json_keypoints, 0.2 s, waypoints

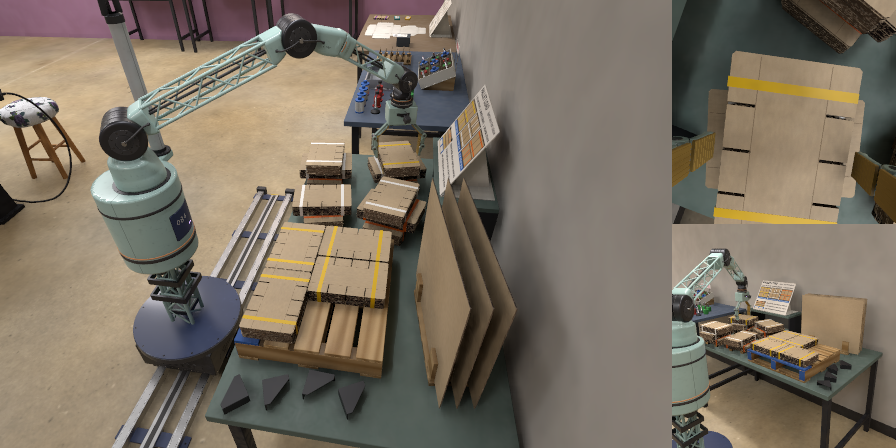R 914 533 154, -1 0 -100, -97 -25 1, 176. Base. Camera 938 -1083 1055, -15 76 -63, 99 17 -3
{"arm": {"points": [914.5, 532.8, 274.0, 1008.4, 557.8, 153.5, 819.2, 508.3, 154.6]}, "base": [0.0, 0.0, 0.000]}

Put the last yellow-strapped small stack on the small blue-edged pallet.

{"arm": {"points": [913.9, 532.5, 267.0, 1008.3, 557.8, 147.1, 819.2, 508.3, 147.0]}, "base": [0.0, 0.2, 0.000]}
